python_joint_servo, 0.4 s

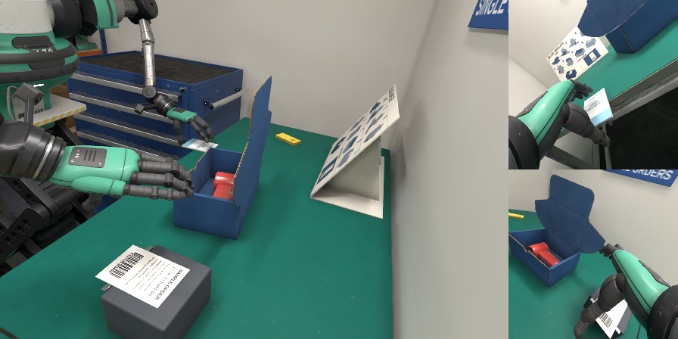R joints 8 53 -4 120 72 -51 5, 481 -196 959, 14 42 -90, 88 37 31, 96, tips 15 -35 107, 21 128 108, 4 129 109, -12 129 105, -30 124 84. L joints 44 101 -106 133 -64 -46 135, 311 335 811, 44 -3 -90, -90 8 -44, 96, tips 15 11 123, 21 -105 125, 4 -103 125, -13 -104 122, -28 -101 104. Torso joints 271. Base. Camera 742 -534 1244, -20 85 -48, 96 28 9
right.servo_j([0.142, 0.925, -0.068, 2.099, 1.257, -0.890, 0.089])
right.gripper.move(0.096)
right.move_thumb(0.015, -0.035, 0.107)
right.move_index(0.021, 0.128, 0.108)
right.move_middle(0.004, 0.129, 0.109)
right.move_ring(-0.012, 0.129, 0.105)
right.move_little(-0.030, 0.124, 0.084)
left.servo_j([0.764, 1.765, -1.849, 2.320, -1.109, -0.799, 2.351])
left.gripper.move(0.096)
left.move_thumb(0.015, 0.011, 0.123)
left.move_index(0.021, -0.105, 0.125)
left.move_middle(0.004, -0.103, 0.125)
left.move_ring(-0.013, -0.104, 0.122)
left.move_little(-0.028, -0.101, 0.104)
torso.move(0.271)
base.move(0.000, 0.000, 0.000)

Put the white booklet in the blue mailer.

right.move_thumb(0.015, -0.036, 0.106)
right.move_middle(0.004, 0.130, 0.109)
right.move_little(-0.030, 0.124, 0.085)
left.servo_j([0.702, 1.642, -1.949, 2.206, -1.373, -1.112, 2.513])
left.gripper.move(0.084)
left.move_thumb(0.015, 0.004, 0.125)
left.move_index(0.021, -0.100, 0.126)
left.move_middle(0.004, -0.094, 0.125)
left.move_ring(-0.012, -0.096, 0.122)
left.move_little(-0.028, -0.095, 0.107)
